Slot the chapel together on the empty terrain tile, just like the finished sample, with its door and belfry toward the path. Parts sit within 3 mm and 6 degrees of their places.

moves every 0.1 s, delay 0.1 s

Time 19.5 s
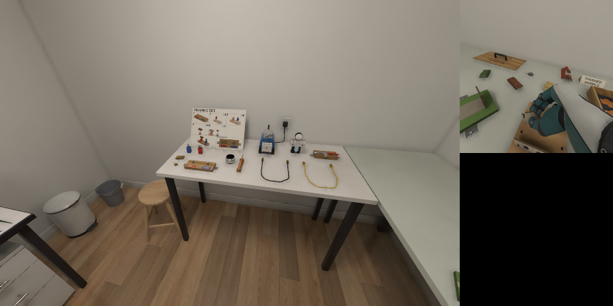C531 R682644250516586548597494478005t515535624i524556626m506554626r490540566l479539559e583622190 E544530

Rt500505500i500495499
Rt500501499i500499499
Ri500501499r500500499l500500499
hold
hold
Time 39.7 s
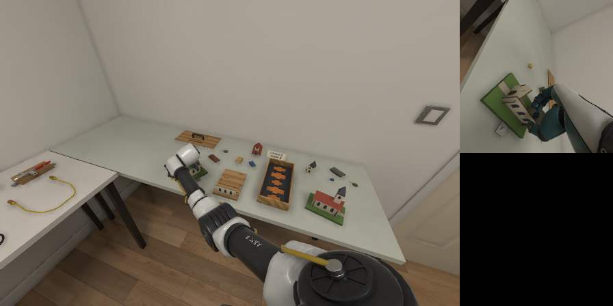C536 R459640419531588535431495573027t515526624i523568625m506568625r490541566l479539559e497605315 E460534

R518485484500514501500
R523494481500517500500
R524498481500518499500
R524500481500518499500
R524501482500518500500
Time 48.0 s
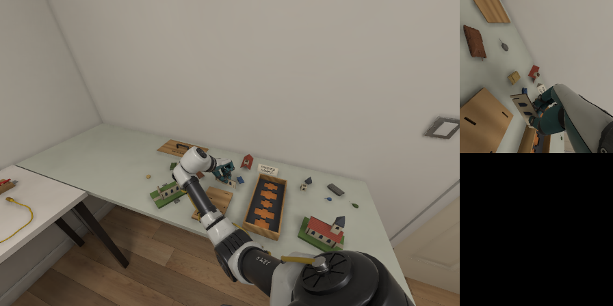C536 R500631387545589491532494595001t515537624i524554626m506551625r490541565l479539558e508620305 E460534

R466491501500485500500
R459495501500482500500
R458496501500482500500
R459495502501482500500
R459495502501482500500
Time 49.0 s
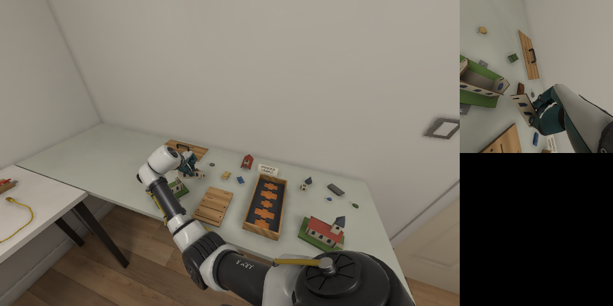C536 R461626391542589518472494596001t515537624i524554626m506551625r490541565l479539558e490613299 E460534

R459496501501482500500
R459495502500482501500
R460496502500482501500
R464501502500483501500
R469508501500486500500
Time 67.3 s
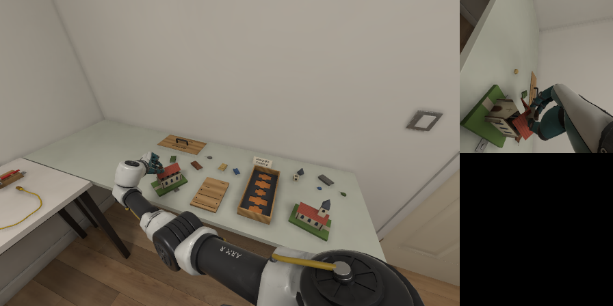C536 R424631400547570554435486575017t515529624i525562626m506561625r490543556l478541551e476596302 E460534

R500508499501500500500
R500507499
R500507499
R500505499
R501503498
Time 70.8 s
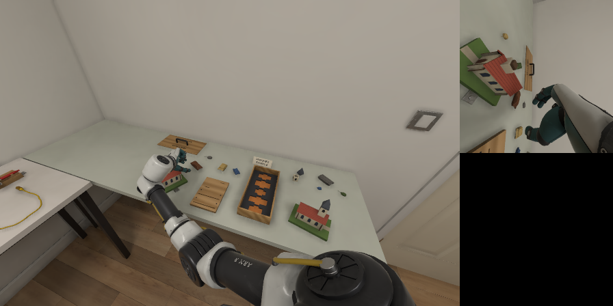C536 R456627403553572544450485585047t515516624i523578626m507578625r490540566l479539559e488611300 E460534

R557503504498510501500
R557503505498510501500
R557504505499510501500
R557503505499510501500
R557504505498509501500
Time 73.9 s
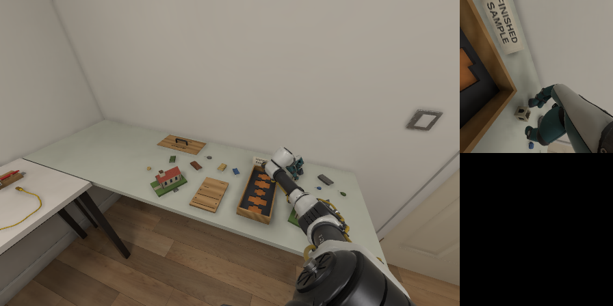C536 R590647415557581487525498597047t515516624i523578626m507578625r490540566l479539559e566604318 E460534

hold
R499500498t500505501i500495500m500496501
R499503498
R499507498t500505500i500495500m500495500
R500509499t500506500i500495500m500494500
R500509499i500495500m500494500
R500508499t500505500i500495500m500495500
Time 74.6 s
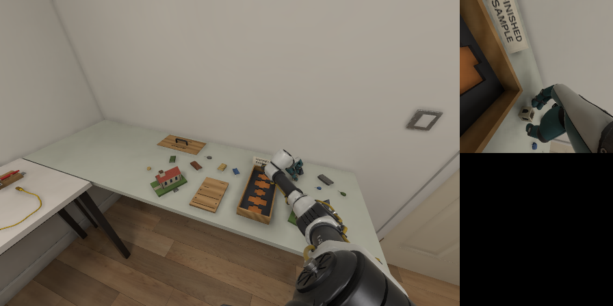C536 R590651415557581487525498597035t515522625i523571626m507572625r490540566l479539559e564605318 E460534

R499505499t500505500i500495500m500494500
R499502499t500505500i500494500m500494500
R500499498t500505500i500494500m500494500
Rt500501499i500499499m500499499
Rt501507498i500498499m499497498
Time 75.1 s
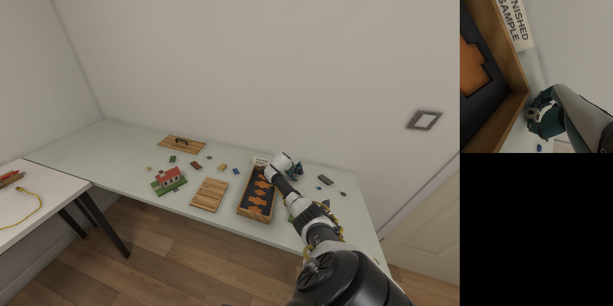C536 R590654416557581487525498597021t515528625i524564626m507564626r490540566l479539559e563606318 E460534

Rt501512497i499496499m499495498r500500497l500500498
Rt501515496i499494499m499494498
Rr500500497l501500497
Ri499493497m500493497r500500497
Rl501501498
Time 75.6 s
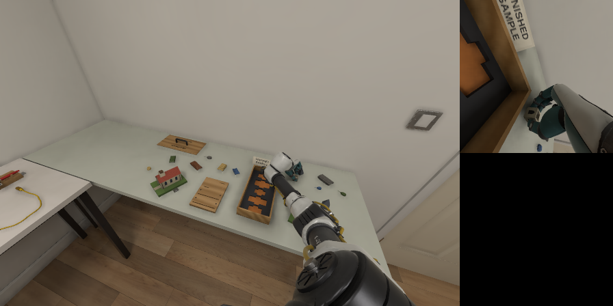C536 R590654415557581487525498597020t515529624i523564626m506564625r490540563l479539557e563606318 E460534

Ri499493498r500500497l500500498
R500493499
R500485498r500501497l500500498
R498473498
R496462498
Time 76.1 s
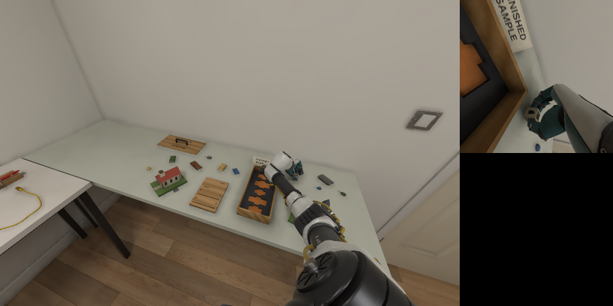C536 R590652415557581487525498597019t515529624i523564625m506563625r490541559l479539554e564606317 E460534

R485460497500498500500r500501498l500501498
R468469495500495500500
R454479494500492500500
R446487493500491500500r500501499l500501499
R443492493500491500500
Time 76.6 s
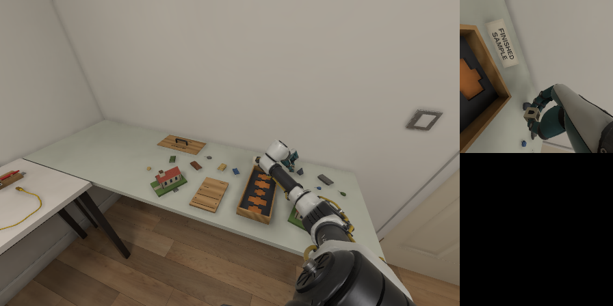C536 R579636414558581492518497598019t515529624i523564625m506563625r490542557l478541551e568604317 E460534

R442494493500491500500
R442494493500491500500
R443494493499490500500
R443494493499490500500
R444494493500491500500
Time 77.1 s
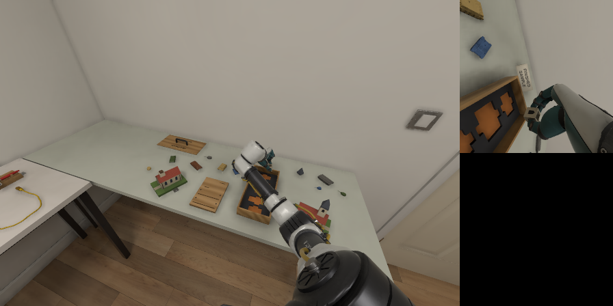C536 R549633411559581501501497600019t515529624i523564625m506563625r490543556l478541551e552613315 E460534

R443493493500491500500
R444493493500490500500
R443493493500490500500
R444494492500491500500
R444494492500491500500
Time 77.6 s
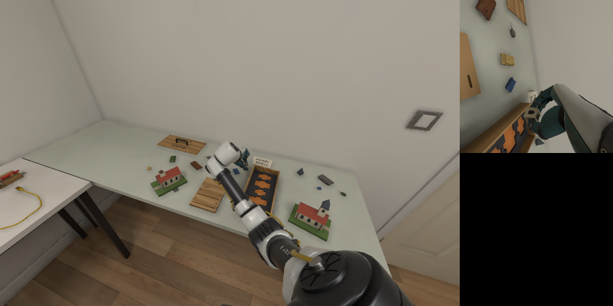C536 R520631409558581511484498599019t515529624i523564625m506563625r490543556l478541551e530618313 E460534

R444494493500490501500
R444494493500490501500
R444494493500490500500
R443493493501490500500
R443493493501491500500
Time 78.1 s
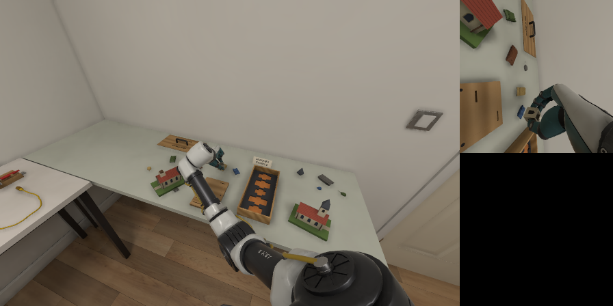C536 R490629406555581521467498595019t515529624i523564625m506563625r490543556l478541551e508616309 E460534

R444494492500491500500
R444494492500490501500
R444493493500490501500
R444493493500490500500
R444493493500490500500
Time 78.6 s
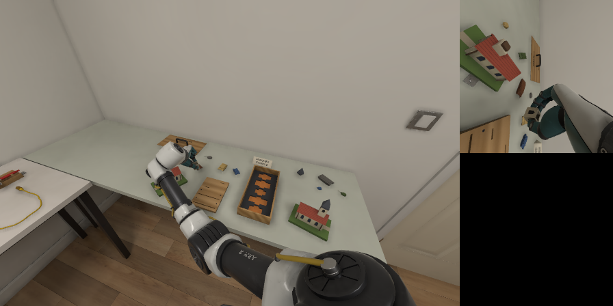C536 R461626403551581530452498588019t515529624i523564625m506563625r490543556l478541551e490609305 E460534

R443494492500490501500
R445493493501491501500
R447494493501491501500
R457497494500492500500
R474503496500495500500
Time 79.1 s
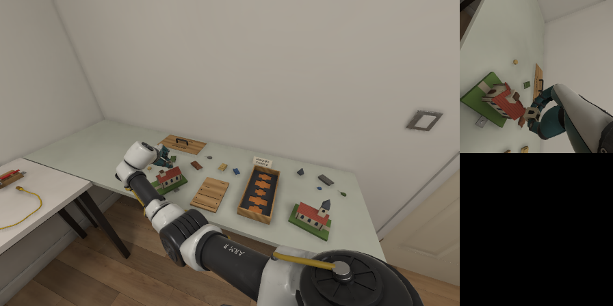C536 R432624401545581538438498578019t515529624i523564625m506563625r490543556l478541551e477595304 E460534

R489506498500498501500
R496504498
R498500498
hold
hold
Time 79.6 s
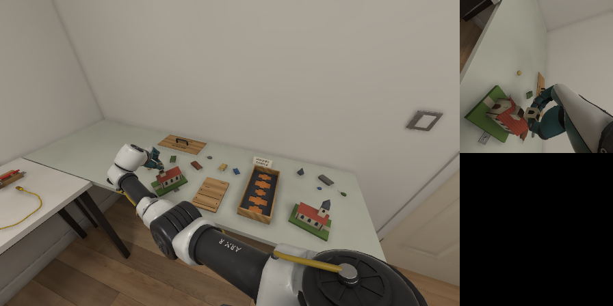C536 R424626400543581540434498576019t515529624i523564625m506563625r490543556l478541551e474590305 E460534

R500498499
R500498499500499500500
hold
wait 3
R501503498500499500500
R501506498500498500500
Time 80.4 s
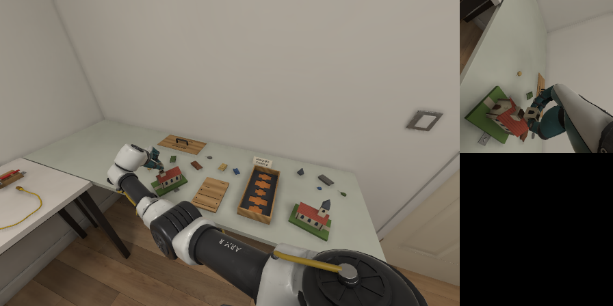C536 R424626400543581540434498575019t515529624i523564625m506563625r490543556l478541551e474590305 E460534

R501507498
R500504499
R500503499
R500502499
R501503498
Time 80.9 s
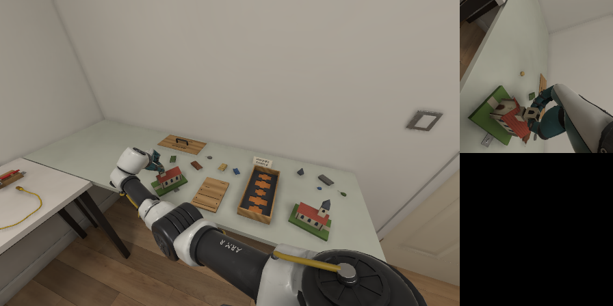C536 R424629400542581541433498574019t515529624i523564625m506563625r490543556l478541551e475592305 E460534

R501504498
R500502498
hold
hold
hold
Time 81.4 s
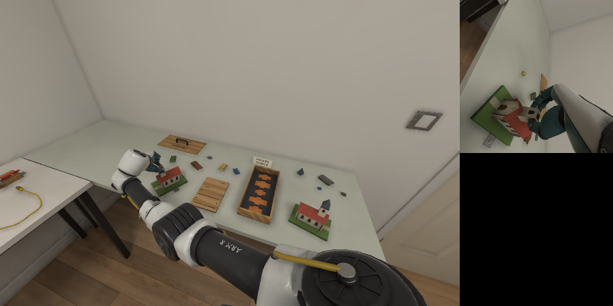C536 R424631400542581541433498574019t515529624i523564625m506563625r490543556l478541551e475592305 E460534

Rt500507498i500496499m500497499
Rt501500500i500500501m500499500
Rt500498500i500502500m500502500
Rt500496500i500504500m500504500
Rt500494500i500507499m500507500r500499502l500499501
Rt500496500i500505500r500497503l501498505
R500497499500500500500m500503500r500498506l500499504
Rr500499504l500499503
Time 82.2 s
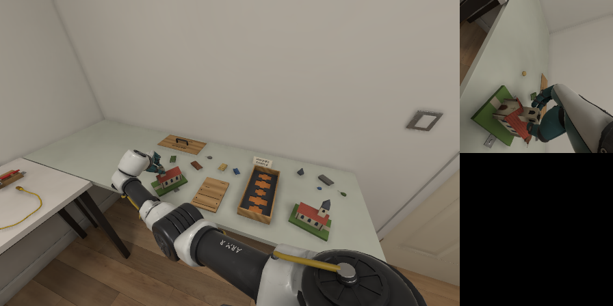C536 R424632400542581541432498574033t515523624i523570625m506570625r490541558l478540552e475592305 E460534

Rr500500503l501499504
Rr500500502l501499504
Rr500500502
Rr500500502
Rr500500502l500500501
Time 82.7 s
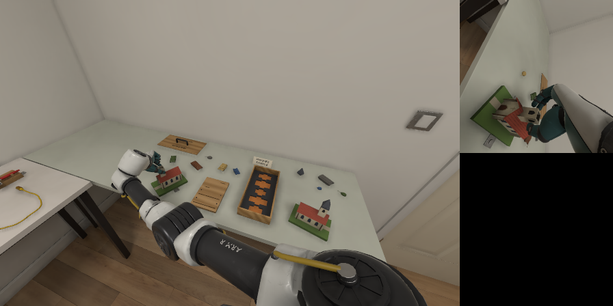C536 R424631400542581540432498574034t514522624i523571626m506571625r490540564l479539559e475592305 E460534

Rr500500502
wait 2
Rt501497501i500505501m500496498
Rt500486502i497517502m499483487
Rt500475500i495526500m499474468
Rt500472498i493525498m500479459
Rt500479497i494517496m501491469
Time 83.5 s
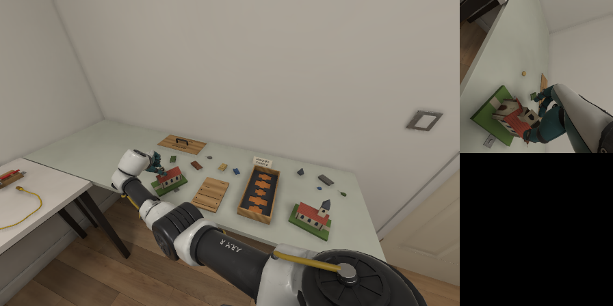C536 R424631400542581540433498574052t515504626i520593627m505547601r490540566l479539560e475592305 E460534

Rm501500484
Rm500500492
Rm500500496
hold
hold
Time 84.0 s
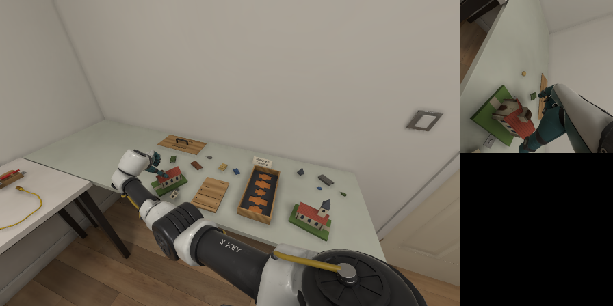C536 R424631400542581540432498574071t515488623i515605624m506544575r490540566l479539560e475592305 E460534

B502501497
B508504484
B517508466
B524511455
R497500500 B524511455
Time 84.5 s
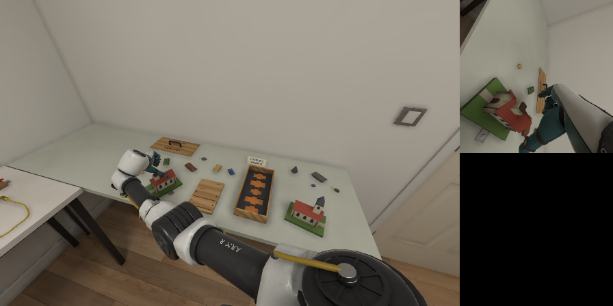C536 R423631400542581541433498574072t515488623i515605624m506544575r490540566l479539560e473591305 E460534

B518509467
B509504484
hold
hold
hold
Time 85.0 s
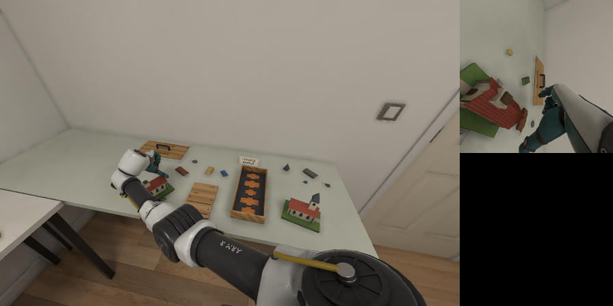C536 R425631399542581540433498574072t515488623i515605624m506544575r490540566l479539560e476592304 E460534

hold
hold
hold
hold
hold
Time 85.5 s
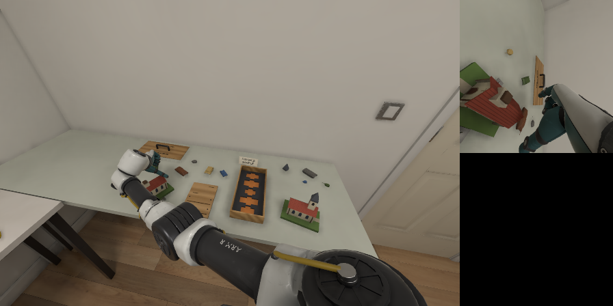C536 R424631400542581540432498574072t515488623i515605624m506544575r490540566l479539560e475591305 E460534

hold
hold
hold
R510498501500503502500t500503501i500495502
R523498504501506505500t500511502i500482502
R539500507501509509500t500511501i500484501
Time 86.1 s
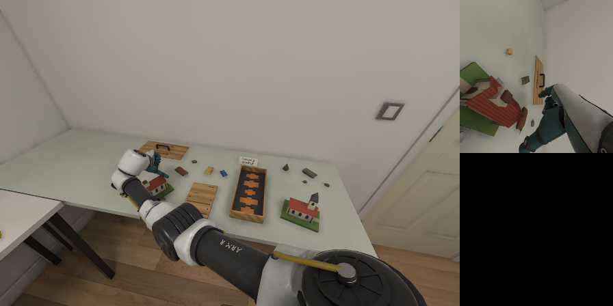C536 R425631400542582540433498575071t515488623i515604624m506544575r490540566l479539560e476593305 E460534

R549500509501512511500t500512500i500490499
R556500511501514512500t500509499i500490499
R557500511502515512500t500511500i500494500
R558500511502515512500t500511500i500494500
R558500511501515512500t500505500
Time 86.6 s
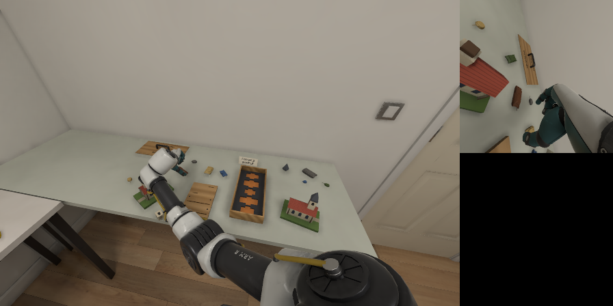C536 R450633405533588534453484587041t515507624i515582625m506544575r490540566l479539560e490609304 E460534

R559500512501515513500t500503500i500498500
R558501511501515513500t501500500i500498500
R558501511501515512500t501505500i501493500m500500498r500500499l500501499
R558500511501515512500t500502500i500498500m500500499r499500500l500501500
R559500511502515513500i500502500
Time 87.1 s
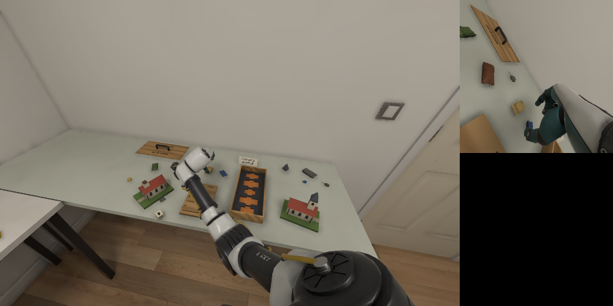C536 R479634412520594528482475595032t515514624i515577625m506544574r490540566l479539559e511618308 E460534

R558501511502515513500m500500501r500500501l500500501
R558501511501515512500
R558500511501515513500
R558500510501515513500
R558501510501515513500
